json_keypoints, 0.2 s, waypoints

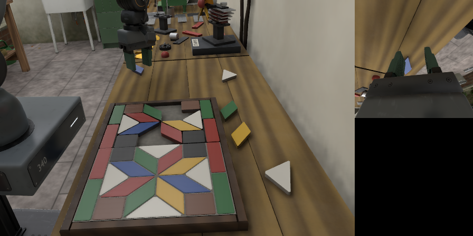R 315 344 50, -2 -5 -100, -69 -72 5, 47. Camera 541 -528 365, -12 86 -50, 99 10 -6
{"arm": {"points": [317.0, 350.2, 169.5, 337.7, 368.5, 48.0, 291.4, 320.3, 51.3]}}

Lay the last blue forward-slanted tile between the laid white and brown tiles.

{"arm": {"points": [301.0, 391.0, 164.5, 324.1, 412.2, 43.9, 276.9, 364.8, 45.2]}}
